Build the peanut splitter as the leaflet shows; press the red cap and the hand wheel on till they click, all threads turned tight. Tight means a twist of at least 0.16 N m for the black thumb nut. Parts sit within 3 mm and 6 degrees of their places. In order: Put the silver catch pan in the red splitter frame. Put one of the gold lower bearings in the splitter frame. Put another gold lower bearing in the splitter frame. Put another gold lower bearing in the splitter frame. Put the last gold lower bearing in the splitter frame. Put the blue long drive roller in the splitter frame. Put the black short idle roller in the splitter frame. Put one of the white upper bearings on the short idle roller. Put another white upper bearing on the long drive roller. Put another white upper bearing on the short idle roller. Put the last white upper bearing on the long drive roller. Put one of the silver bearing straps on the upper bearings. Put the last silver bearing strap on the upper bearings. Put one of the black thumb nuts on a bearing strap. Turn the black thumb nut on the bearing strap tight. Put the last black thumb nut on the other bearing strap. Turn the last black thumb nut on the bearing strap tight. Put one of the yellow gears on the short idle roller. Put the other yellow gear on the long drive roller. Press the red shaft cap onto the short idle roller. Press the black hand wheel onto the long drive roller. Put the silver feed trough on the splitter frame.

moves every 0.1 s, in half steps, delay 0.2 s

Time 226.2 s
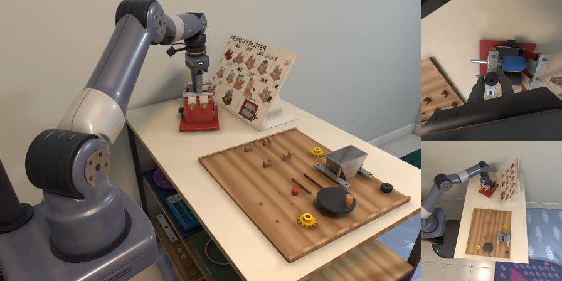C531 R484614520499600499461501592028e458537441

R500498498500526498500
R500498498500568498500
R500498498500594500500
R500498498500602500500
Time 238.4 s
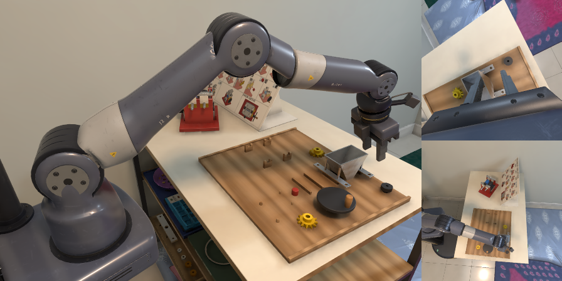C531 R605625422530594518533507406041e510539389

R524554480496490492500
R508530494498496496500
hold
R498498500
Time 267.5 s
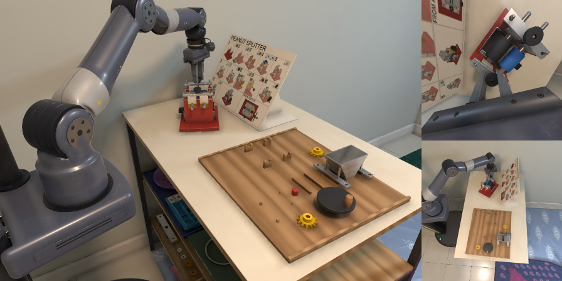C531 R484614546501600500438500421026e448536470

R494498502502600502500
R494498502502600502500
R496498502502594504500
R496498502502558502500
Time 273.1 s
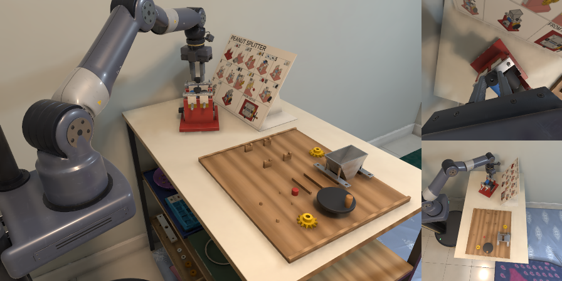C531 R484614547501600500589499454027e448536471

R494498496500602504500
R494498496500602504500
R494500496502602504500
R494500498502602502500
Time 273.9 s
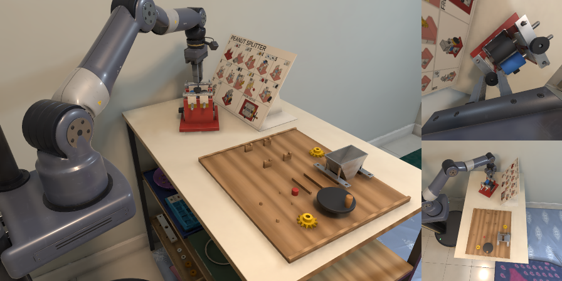C531 R484614546501600500455500411027e448536471

R494500500502602502500
R496500500502602502500
R496500500500600504500
R496500500502594502500
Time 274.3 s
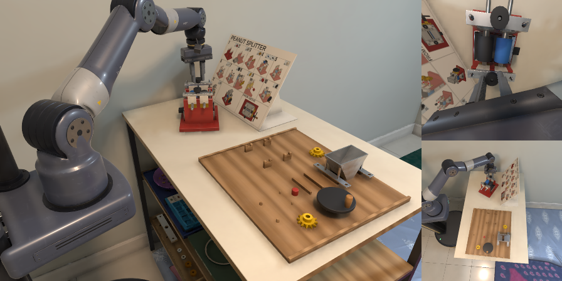C531 R484614546501600500405501468027e448536471

R496500500502558502500
R496500500502520502500
hold
hold
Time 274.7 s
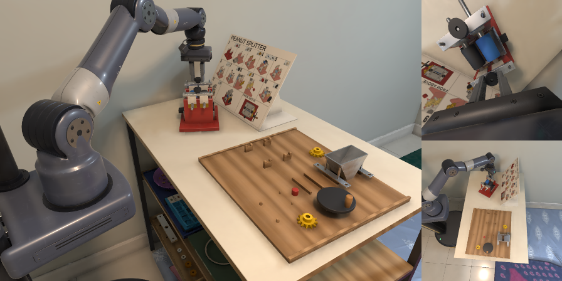C531 R483614546501600500403501523027e448536471

R496500500500498502510
R498500500500498502508
R498498500
hold
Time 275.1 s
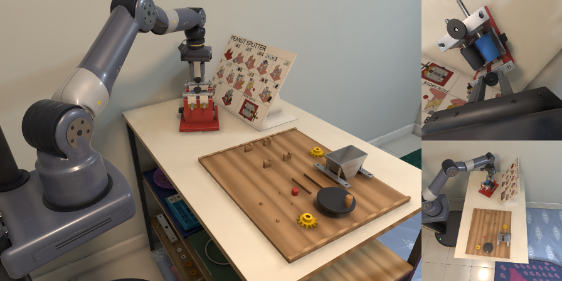C531 R483614546500600500403500523034e448536471

R500498496502492500500
R500498496502456500500
R500498498500420500500
R500498498500402498500
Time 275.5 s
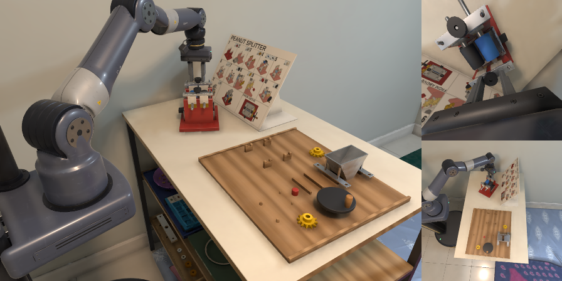C531 R483614546500600500401500516035e448536471

R500498498502398498500
R498496496502398500500
R500498496500398500500
R500498498500398500500
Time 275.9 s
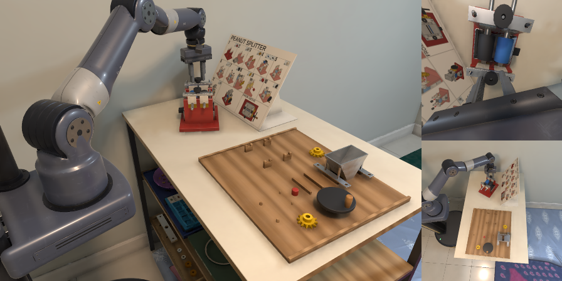C531 R483614546500600501416500446035e448536471

R500498498500398500500
R500498496502398498500
R500498496502400498500
R500496496500398500500
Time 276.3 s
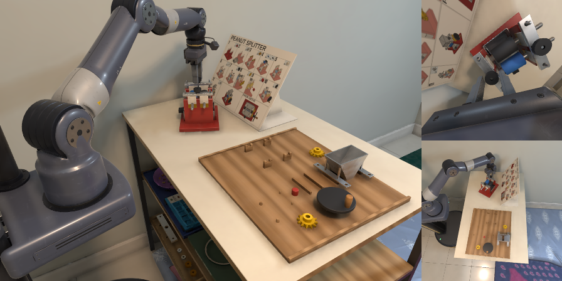C531 R483614546500600500479500402035e448536471

R500498498500398500500
R500498498500398498500
R498498496500398498500
R498498496502400500500
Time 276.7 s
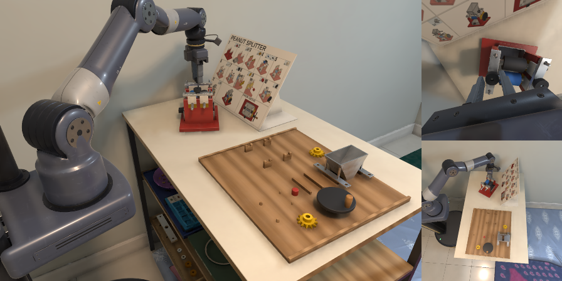C531 R483614546500600500553500415035e448536471

R500498498502398500500
R500498498500398498500
R500498496500398498500
R500498496500398500500
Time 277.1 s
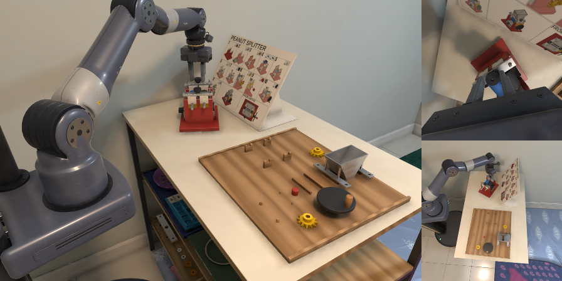C531 R483614546500600501597500477035e448536471

R500496498500398500500
R500498498500398498500
R500498496502398498500
R500498496502398500500
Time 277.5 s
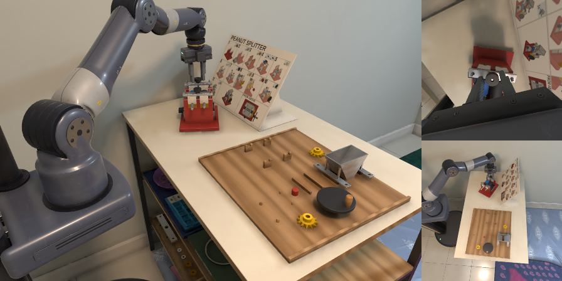C531 R483614547500600500585500552035e448536471

R500498498500398500500
R500498498500398498500
R498498496502406498465
R498498496502442500500
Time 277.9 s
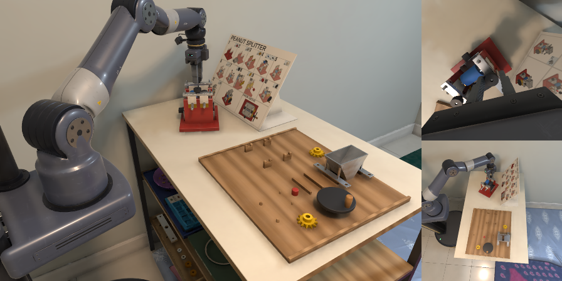C531 R483614547500600500523500597035e448536471

R500496498500480500500
hold
R500496498500508500500
R500496498500544500500
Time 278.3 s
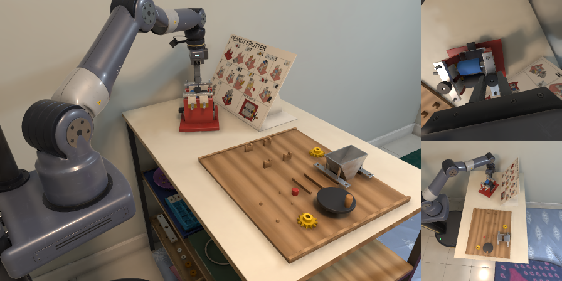C531 R483614546500600500488500599027e448536471

R500498498500582500500
R500498498500598500500
R500498498500600500500
R500498496500598502500
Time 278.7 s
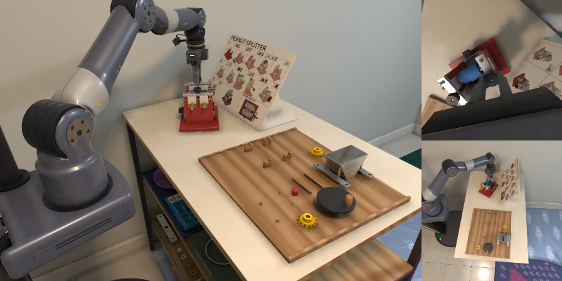C531 R483614546500600500530500595027e448536471

R500498496500600502500
R500498496500600502500
R498498494498600502500
R498498494498600502500
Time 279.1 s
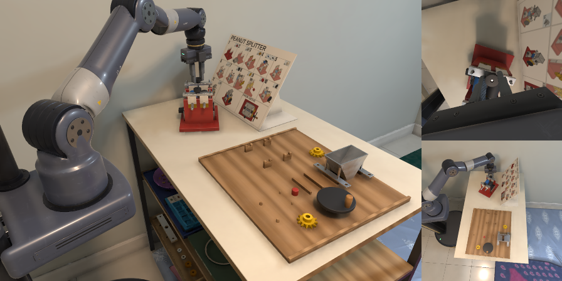C531 R483614547500600501588499548027e448536471

R498498494500600502500
R496498494500600502500
R496498494500600504500
R496498494500600504500
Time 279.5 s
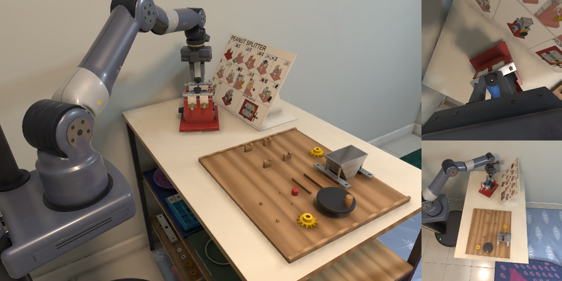C531 R484614547501600501597499474027e448536471

R494498494500600504500
R494498496500600504500
R494498496500600504500
R494498496500600504500
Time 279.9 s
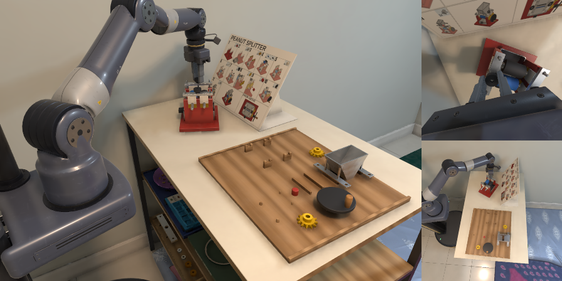C531 R484614546501600501552500414026e448536470

R494498496500600504500
R494498498500600504500
R494498498502598504500
R494498498502586502500
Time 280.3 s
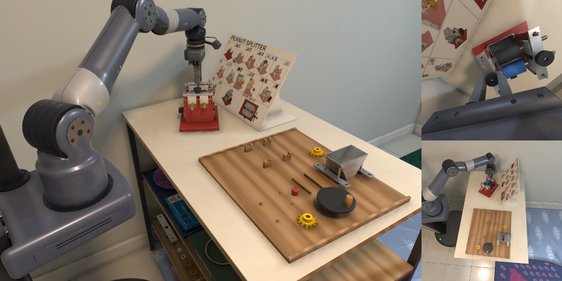C531 R484614546501600500478500402026e448536471

R494498500500570502500
R494498500500564502500
R494498500502564502500
R496498500502564502500
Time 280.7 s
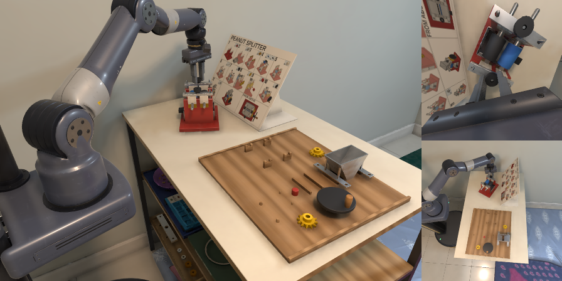C531 R484614546500600500426500433027e448536471

R496498500500564502500
R496498500500566500500
R498498496500568500500
R496498494500566502500
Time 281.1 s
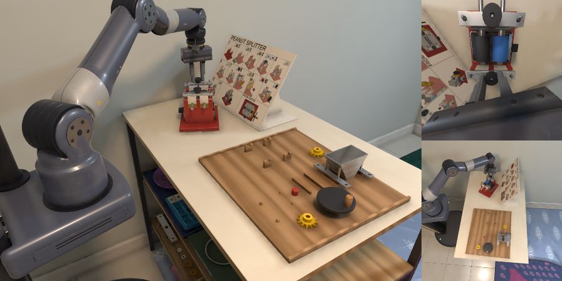C531 R483614547500600500403500475027e448536471

R496498496500562502500
R496498498500538502500
hold
hold
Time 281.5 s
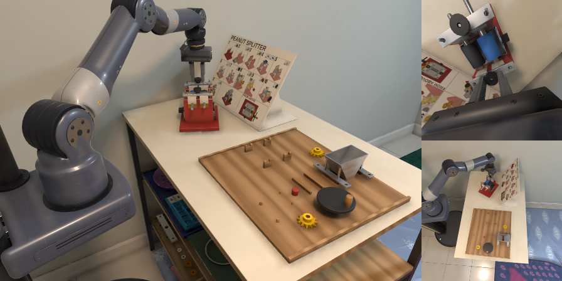C531 R483614546500600500402500519027e448536471

R496498496500502500513
hold
hold
hold
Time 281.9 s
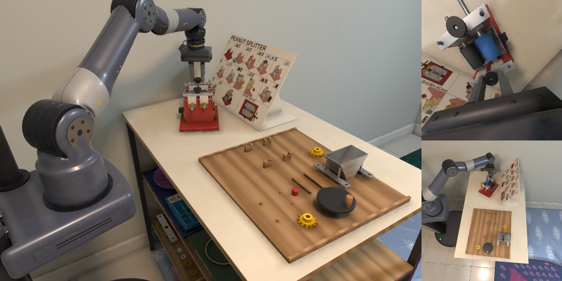C531 R483614546500600500402500522034e448536471

R500496496
R500482496
R500468498
R500462498
R500468496
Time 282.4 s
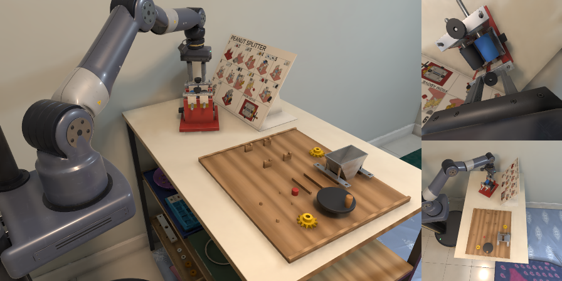C531 R483612546500600500403500522040e448535470

R500480496
hold
hold
R512496468496486500496
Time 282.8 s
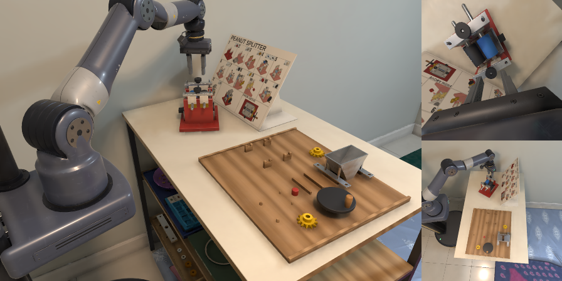C531 R483607546500600500403500522040e447534470

R526492436492470500500
R539488412490456500500
R545488398488446500500
R549488390488444500500
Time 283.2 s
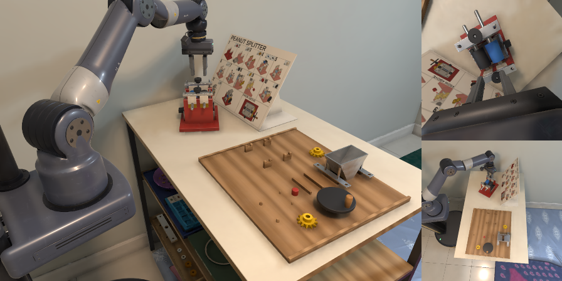C531 R486606540500600497401501511036e448531466

R551488386486442502500
R551490386486442506500
R549490386486442508500
R547490386484442510500
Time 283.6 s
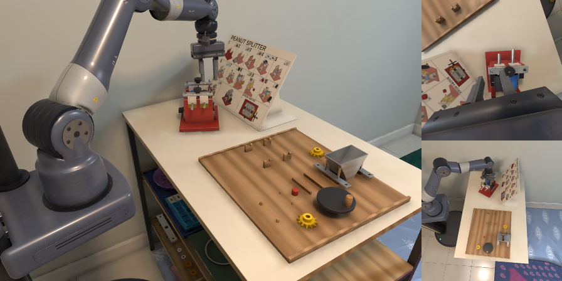C531 R497604517503599488405499469036e451520455

R547490388484442514500
R549492388484442516500
R549492388484442514500
R549494386484442516500
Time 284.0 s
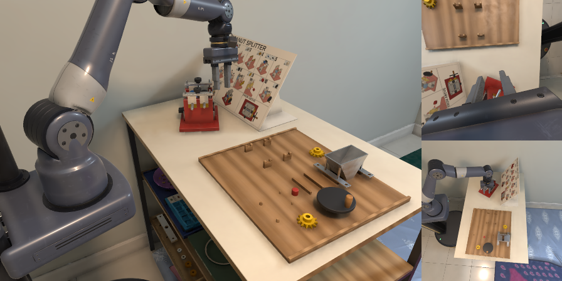C531 R507602492502598478428486432036e454514445

R549498388486442520500
R549504388488442524500
R547508388488444526500
R545512390488444530500
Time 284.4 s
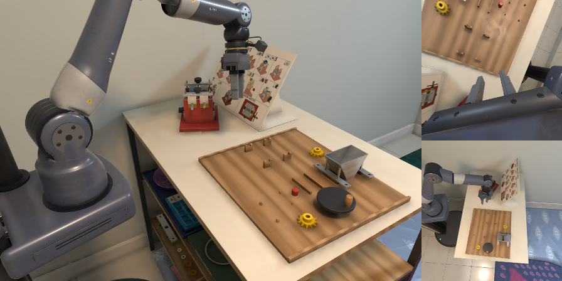C531 R519601468500595468467470411036e458512436

R545514390490444532500
R547516390490444532500
R547520392490446532500
R545528394492448534500
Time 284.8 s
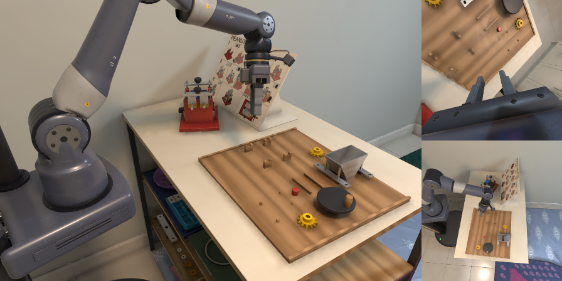C531 R529604443495591460514461409036e465513429

R543538396494450534500
R541548402496452534500
R541558408498454534500
R539568412498458534500
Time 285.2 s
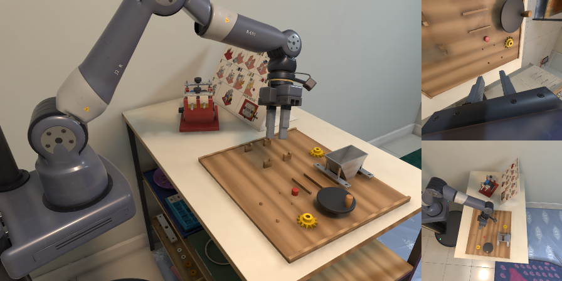C531 R539610420489587451558466426036e475519422

R535572416500460534500
R533572418500462534500
R530568424500464530500
R518558440500476520500
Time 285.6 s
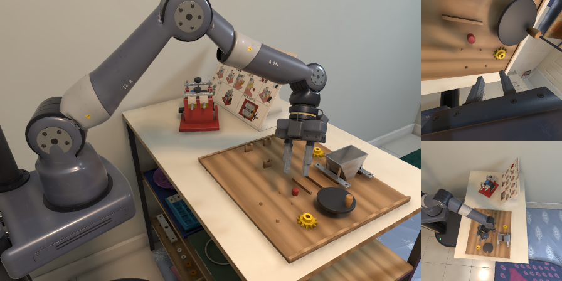C531 R548625400483582446585485450036e487531416

R504544458500488510500
R498524478500494502500
hold
hold
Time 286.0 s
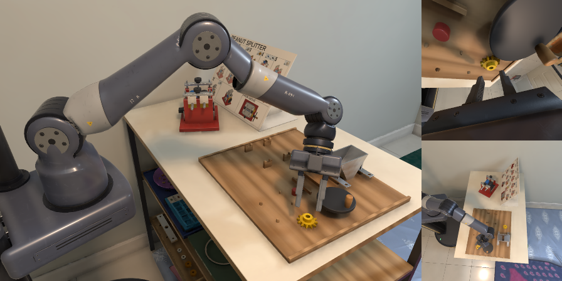C531 R552638387479579443594501466036e495543411

hold
hold
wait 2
R496498502
hold
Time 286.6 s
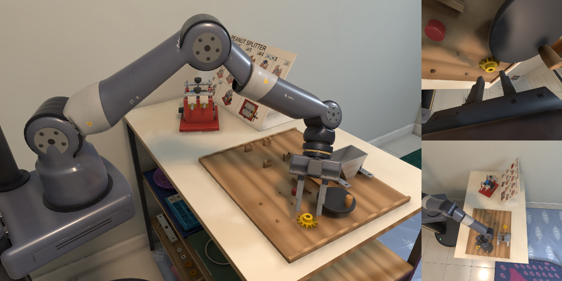C531 R552639386480579442595500467036e495543411

hold
hold
R500508498
R502518496498498500500
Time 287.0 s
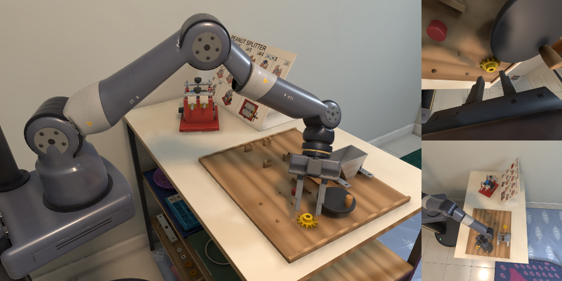C531 R552639386480579442595500467036e495542411

R502522496
R500518498
R498510500
R498502500
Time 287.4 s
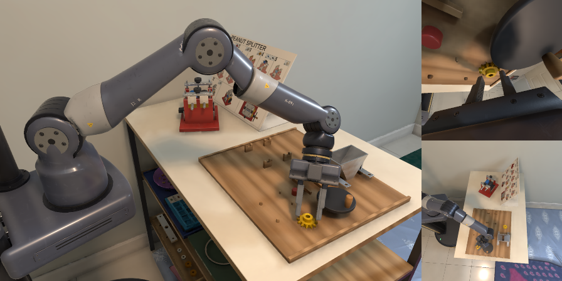C531 R552643386480579441595500468036e496545411

hold
R498498500500500500464
hold
hold
hold
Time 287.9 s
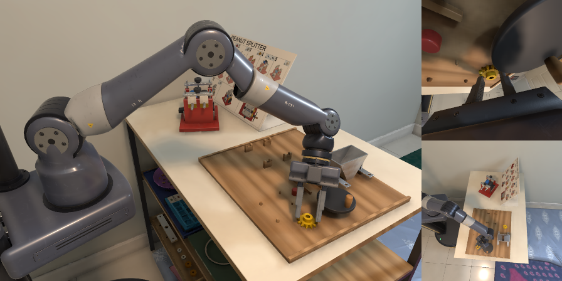C531 R552644386480579441595500468027e496546411

hold
hold
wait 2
R500476506
R500456520504498502500
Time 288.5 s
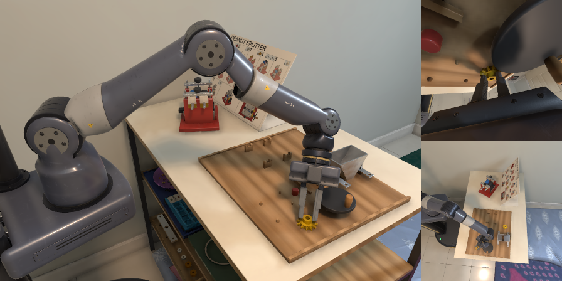C531 R552644386480579441595500468021e496546411

R486460548520494506500
R468478572536488512500
R455488582546484516500
R451494582550484518500
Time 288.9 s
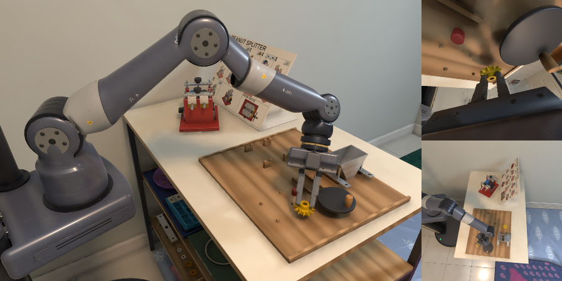C531 R551637394479583449596506472021e494541412

R456494570544486516500
R466494554534490512500
R480496528520494506500
R492500508
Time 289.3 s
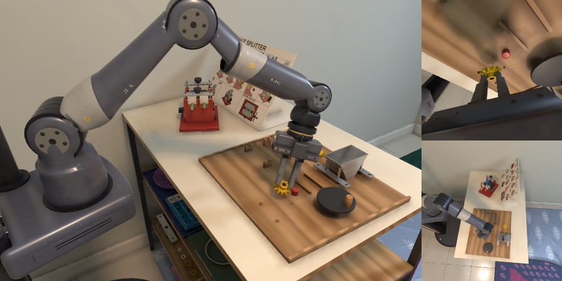C531 R541635410473593475596525488021e489532412

R498500500
hold
hold
hold
hold
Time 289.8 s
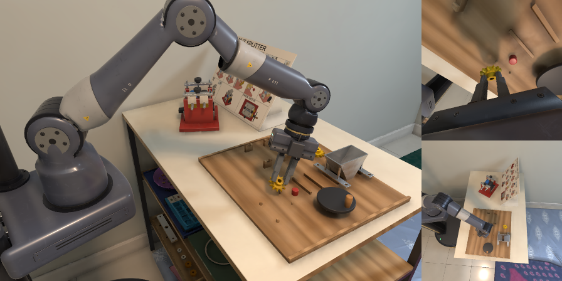C531 R540636412472594480596527491021e488531412

R498500498
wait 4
B500501500
hold
hold
hold
R480496532518498502500
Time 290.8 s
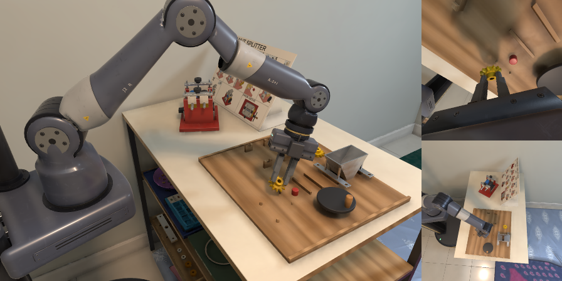C531 R540636412472594480596527491021e488531412

R460492566536494502500
R443488592550490502500
R433486610560490504500
R429484618562492502500
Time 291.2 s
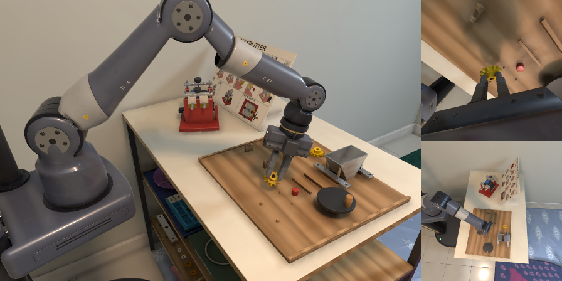C531 R535635419471595491596529496021e485528412

R429482620562496500500
R429482618558500496500
R431482618552504492500
R431482616548508490500
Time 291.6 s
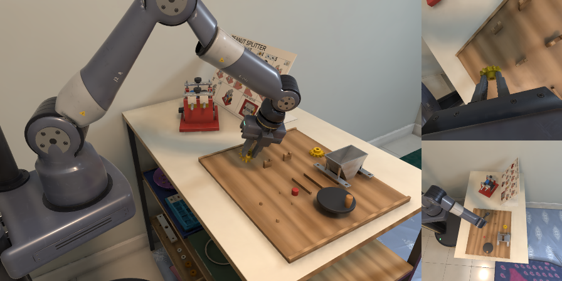C531 R521632444468590531595528515021e479520413

R433482614544512488500
R435482612538514486500
R435482610532518486500
R437482608524520486500
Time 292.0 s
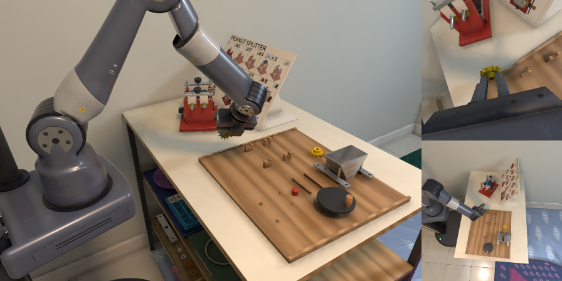C531 R506629469477575562597515518021e472515418

R443486600518522486500
R457500582512516490500
R476514558506510494500
R490512530
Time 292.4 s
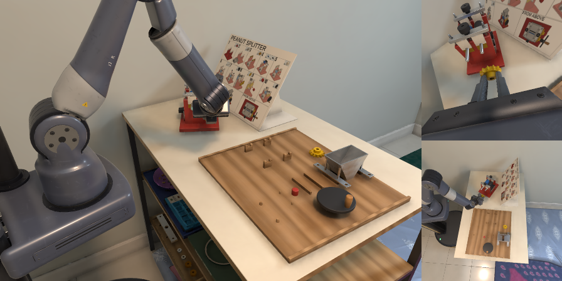C531 R492625493495563577600503505021e463512428

hold
hold
hold
R500498500
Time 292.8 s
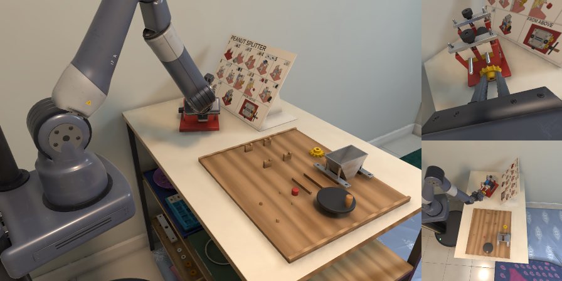C531 R489628501500562579600500501021e462513434

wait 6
R500498498
hold
hold
R500494504
R500490508498500500500
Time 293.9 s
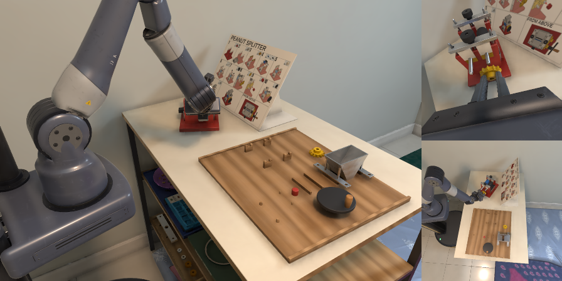C531 R489628501499562579600500501021e461513434

R500490508496498500500
R500490508
hold
hold
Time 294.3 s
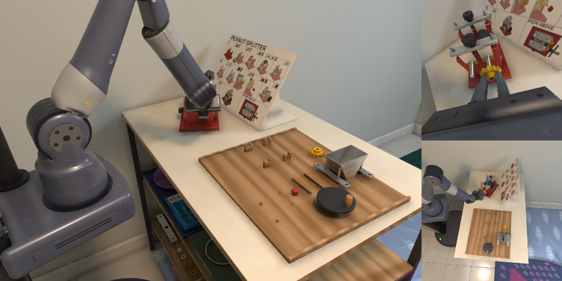C531 R489626503499563578600500501021e460512434

hold
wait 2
R498498506
R498498512
R498500514
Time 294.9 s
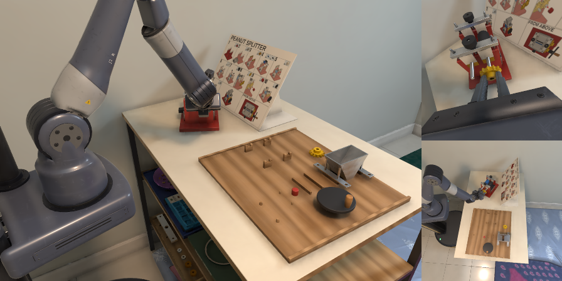C531 R489626503499563578600500502021e460512434

R500500514
R500498516
R500498516
R498498514
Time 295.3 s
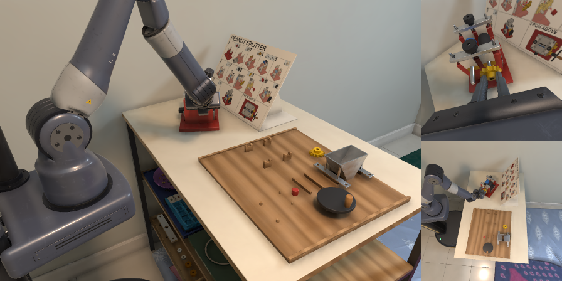C531 R489626507499563578600500502021e459513436

R500498514
R500498514
R498498514
R498498508
